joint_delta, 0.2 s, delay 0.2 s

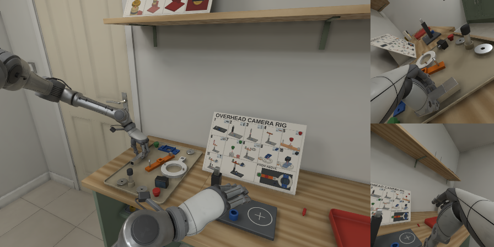R joints 32 16 -49 84 -26 -21 84, 709 79 224, 46 59 -66, 75 14 64, 104, tips 9 -10 133, 25 112 135, 6 113 135, -11 113 131. L joints -29 64 2 98 89 -36 -41, 342 624 30, 0 0 -100, -93 38 0, 21, tips 15 -31 134, 25 -68 135, 8 -67 136, -11 -44 64. Torso joints 860. Base. Camera 640 -343 624, -5 92 -38, 100 5 -1

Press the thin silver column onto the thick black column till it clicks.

R500501500501500500500500t500500500i500500500m500500500r500500500 L438533533633303533701485t502476492i499510496m499513495r500499497
